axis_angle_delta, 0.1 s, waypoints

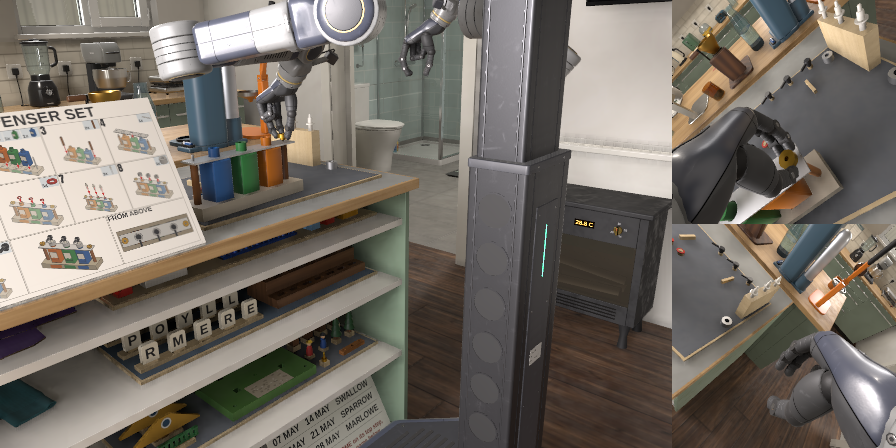R 387 -375 1146, 0 0 -100, 97 26 0, 34, tips 15 22 124, 24 72 126, 6 71 125, -10 40 66, -21 39 59. L 458 53 1031, 2 -2 -100, -100 4 -2, 18, tips 16 -30 124, 25 -63 126, 7 -63 125, -10 -43 56, -22 -42 51. Base. Camera -580 916 1247, 67 -67 -32, -71 -70 -3

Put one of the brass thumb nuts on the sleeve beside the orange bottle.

right position: 0.0 0.0 0.0; rotation: -0.20 0.02 0.98 0.8; gripper: 3.4; thumb: 0.0 -0.1 0.0; index: 0.0 0.0 0.0; middle: 0.0 0.0 0.0; ring: 0.0 0.0 0.0; little: 0.0 0.0 -0.1
left position: 0.0 0.0 0.0; rotation: 0.00 0.01 -1.00 26.0; gripper: 0.3; thumb: 0.3 -1.4 -0.4; index: -0.2 0.9 -0.3; middle: 0.0 0.5 -0.2; ring: 0.0 0.0 0.0; little: 0.1 0.1 0.1
base: 0.1 0.0 -0.1
